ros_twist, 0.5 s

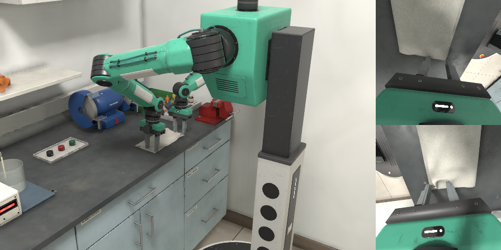R 478 -220 24, 0 10 -100, 100 0 0, 40. L 480 6 25, 0 9 -100, -100 1 0, 40. Base. Camera -520 1298 832, 49 -78 -39, -85 -53 1

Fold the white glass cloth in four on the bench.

right_twist: {linear: {x: -0.001, y: -0.003, z: 0.014}, angular: {x: 0.00, y: 0.00, z: 0.00}}
right_gripper: {position: 0.040}
left_twist: {linear: {x: 0.004, y: 0.002, z: 0.044}, angular: {x: 0.00, y: 0.00, z: 0.01}}
left_gripper: {position: 0.040}
cmd_vel: {linear: {x: 0.000, y: 0.000}, angular: {z: 0.000}}
